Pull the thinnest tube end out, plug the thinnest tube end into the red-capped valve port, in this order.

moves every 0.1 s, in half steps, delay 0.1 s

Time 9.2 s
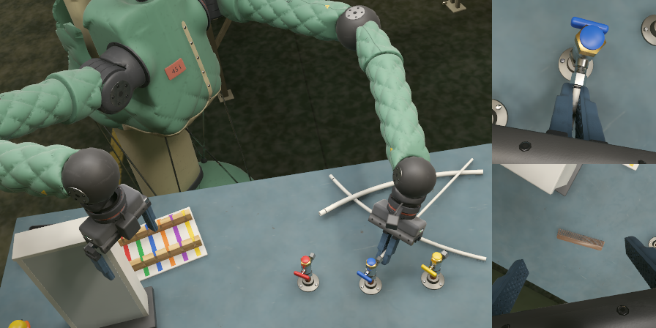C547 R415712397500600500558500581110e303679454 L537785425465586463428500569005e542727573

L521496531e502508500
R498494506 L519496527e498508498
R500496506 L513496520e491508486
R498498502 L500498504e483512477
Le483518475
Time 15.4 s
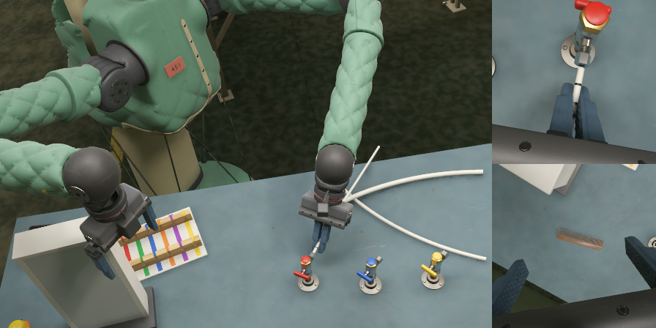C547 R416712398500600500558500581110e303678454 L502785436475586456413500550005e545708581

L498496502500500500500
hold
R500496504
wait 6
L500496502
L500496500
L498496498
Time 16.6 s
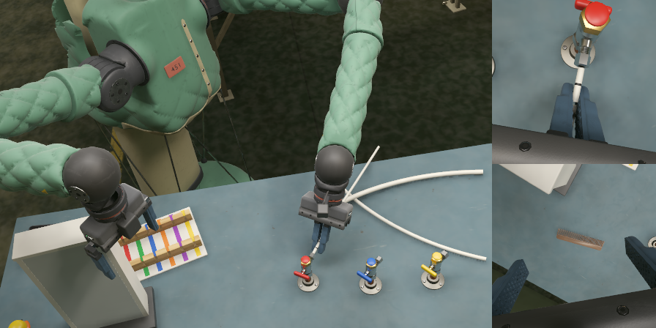C547 R416712398500600500558500581110e303678454 L501785436475587457413500549005e545708581

L496496498
L496496498
L496496498
hold
L498496500
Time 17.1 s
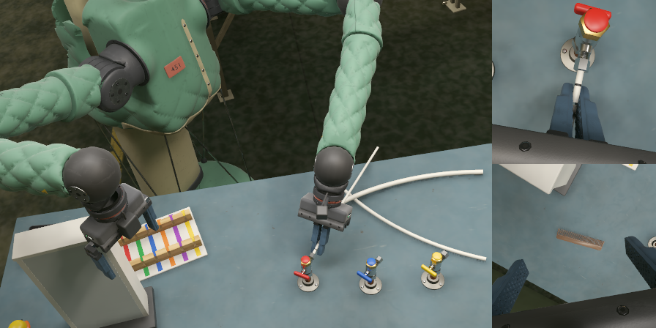C547 R416712398500600500558500581110e304678454 L501785435475587457413500550005e544709579

hold
hold
L498498498
L496498494
L494496492
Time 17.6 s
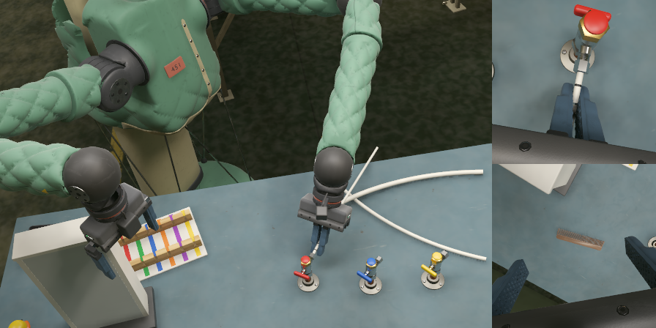C547 R416712398500600500558500581110e304678454 L501785434475587457413500550005e544709579

L494496492
L494496494
L494496492
L492496490
L492498490
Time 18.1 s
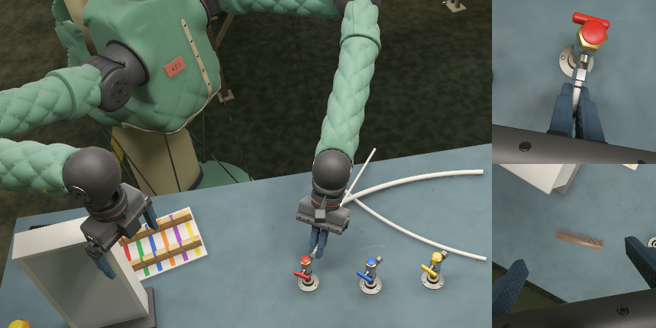C547 R416712398500600500558500581110e304678454 L500785432475587457413500550005e543709577

L494498492
hold
hold
L498496500
L498496502
L500496504
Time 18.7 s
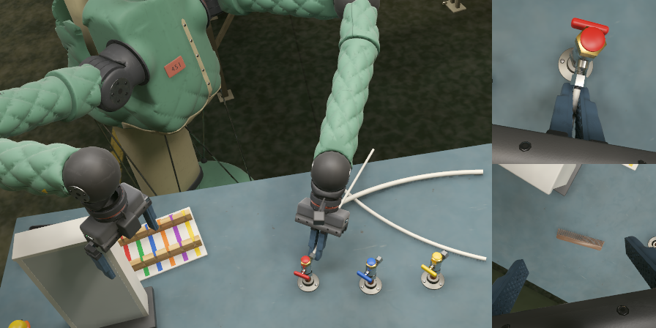C547 R416712398500600500558500581110e303678454 L499785431475587457413500550005e542709576

hold
hold
hold
R498496504
L502496506
hold
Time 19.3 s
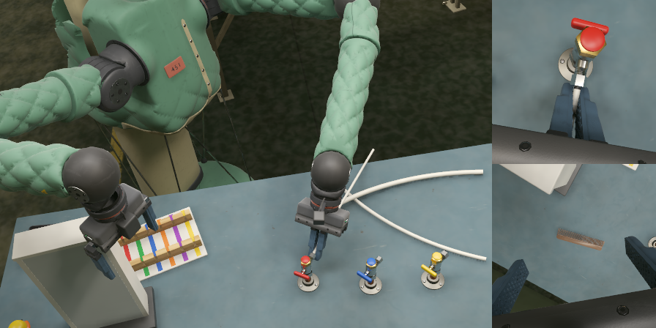C547 R416712398500600500558500581110e303678454 L499785431475587457413500549005e542709576

hold
hold
L502496506500500500535
R500496504
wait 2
R498496504 L500498504
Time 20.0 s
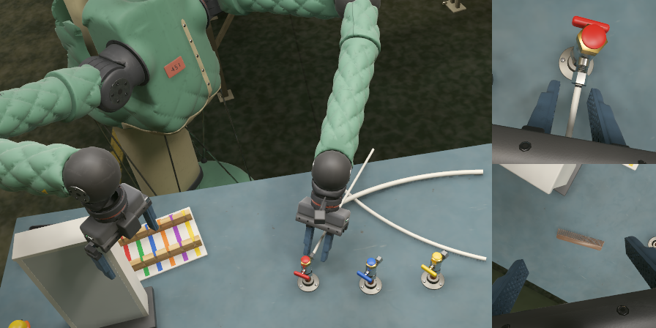C547 R416712398500600500558500581110e304678454 L499785432475587457413500549040e543709577

hold
hold
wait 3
L498496502
hold
hold
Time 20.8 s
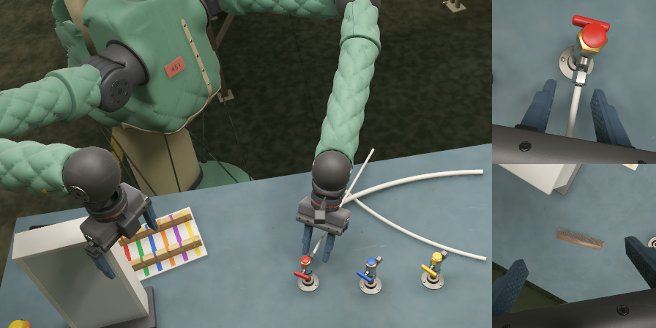C547 R416712398500600500558500581110e303678454 L499785432475587457413500550040e543709577

hold
L500482502
L500466502
L498446502
L498432504
L500420504
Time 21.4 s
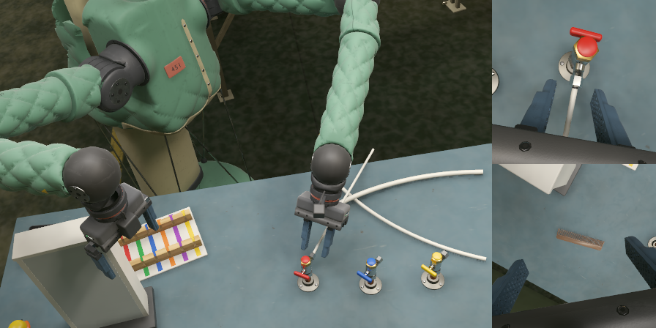C547 R416712398500600500558500581110e303678454 L499777432475587457413500550040e542707578

L500420504
L500428502
L500442502
L500468504
L500486504
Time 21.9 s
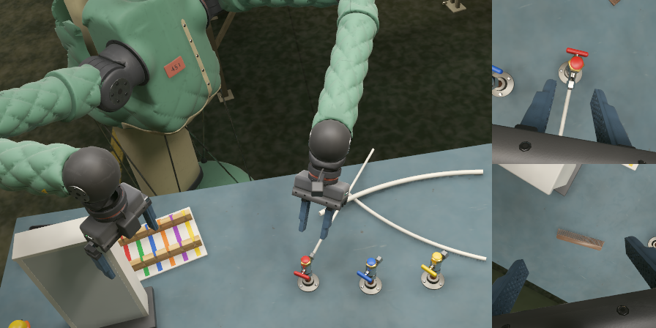C547 R416712398500600500558500581110e303678454 L499760432475587457413500549040e541699579

hold
L498496502
hold
hold
hold
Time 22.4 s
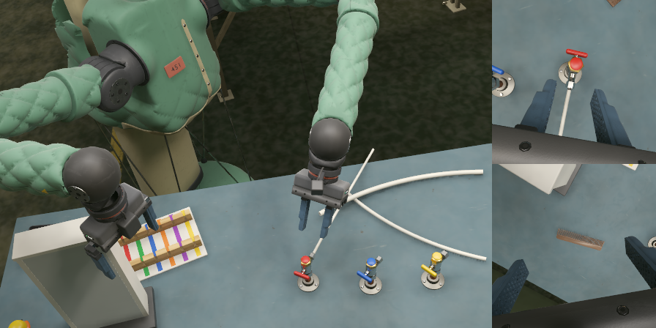C547 R416712398500600500558500581110e303678454 L499760432475587457413500550040e541698580

hold
hold
hold
hold
hold
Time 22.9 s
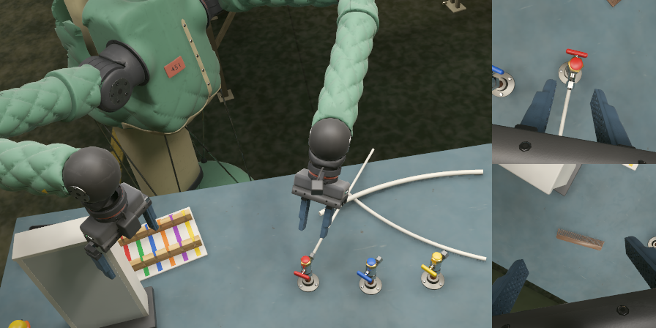C547 R416712398500600500558500581110e303678454 L499760432475587457413500550040e541698580

hold
